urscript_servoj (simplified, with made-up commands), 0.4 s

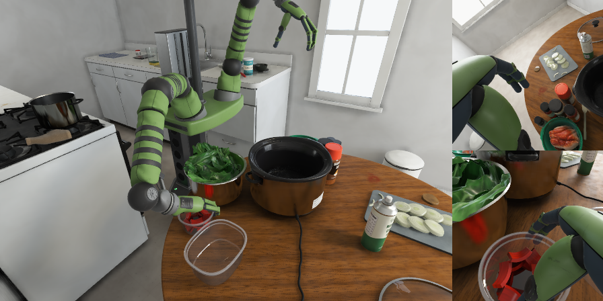R joints 46 56 -15 52 37 86 -94, 507 -648 811, -30 38 -88, 79 62 0, 118, tips 15 -27 141, 24 107 143, 6 107 144. L joints -48 29 -2 73 -42 68 53, 579 -97 1277, 0 0 -100, -100 0 0, 118, tips 15 27 141, 23 -110 144, 6 -110 144. Torso joints 454. Camera 977 -1070 1430, -52 68 -52, 81 59 -4
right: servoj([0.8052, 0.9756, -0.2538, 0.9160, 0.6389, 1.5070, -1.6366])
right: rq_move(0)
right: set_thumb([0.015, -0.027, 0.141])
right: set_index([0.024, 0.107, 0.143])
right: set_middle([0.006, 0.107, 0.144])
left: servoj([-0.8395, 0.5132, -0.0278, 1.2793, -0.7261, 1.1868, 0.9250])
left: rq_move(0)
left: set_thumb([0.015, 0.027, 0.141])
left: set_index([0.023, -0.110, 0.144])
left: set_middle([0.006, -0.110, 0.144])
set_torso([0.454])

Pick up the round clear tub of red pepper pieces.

right: servoj([0.8162, 0.9752, -0.2537, 0.8930, 0.6375, 1.5323, -1.6326])
right: rq_move(33)
right: set_thumb([0.015, -0.019, 0.144])
right: set_index([0.022, 0.102, 0.144])
right: set_middle([0.006, 0.105, 0.143])
